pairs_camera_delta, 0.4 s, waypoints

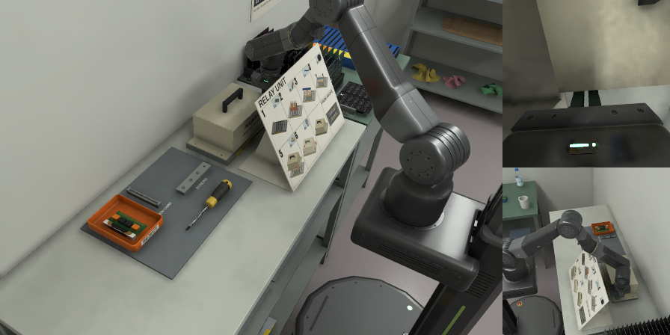R 52 -217 1546, -8 78 62, -86 -38 35, 7. Base. Camera 934, 5 -74 -68

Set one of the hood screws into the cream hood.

position x=+0 y=+5 z=+3 grip=-7 | base forward=+0 left=+0 turn_left=+0.0
